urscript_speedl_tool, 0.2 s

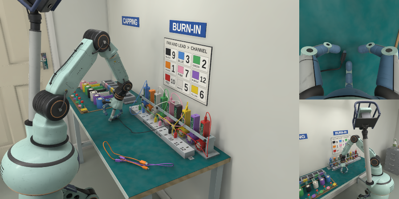R -257 666 1377, -42 91 3, -7 -7 100, 48, tips 0 -32 133, 27 16 133, -29 16 133. Base. Camera 683, 0 37 93, 100 1 0

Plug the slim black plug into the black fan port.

speedl(in_tool([-0.019, 0.014, -0.051, 0.08, -0.29, -0.46]), a=5)
rq_move(207)
set_thumb([0.000, 0.040, 0.000])
set_index([-0.038, -0.023, 0.000])
set_middle([0.039, -0.022, 0.000])
set_base([0.000, 0.000, 0.00])
